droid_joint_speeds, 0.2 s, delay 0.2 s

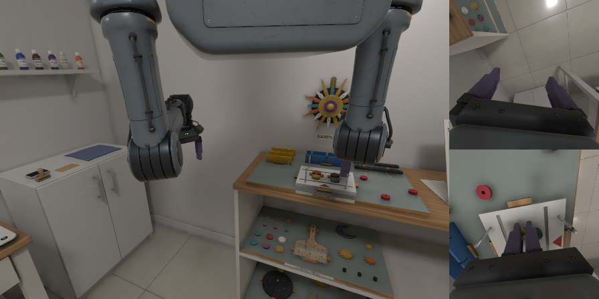R joints -8 -7 40 102 -38 -91 -63, 308 -411 65, 0 0 -100, -86 50 0, 12. L joints -11 -4 -2 115 -16 -105 46, 359 200 148, 0 0 -100, -50 87 0, 94. Torso joints 615. Base. Camera -425 118 456, 94 -8 -33, -9 -99 -4

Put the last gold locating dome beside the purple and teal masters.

[0.01, 0.03, 0.01, -0.11, 0.00, 0.10, -0.01, 1.00, 0.00, 0.00, 0.00, 0.00, 0.00, 0.00, 0.00, 0.00, 0.000, 0.000, 0.000, 0.00]
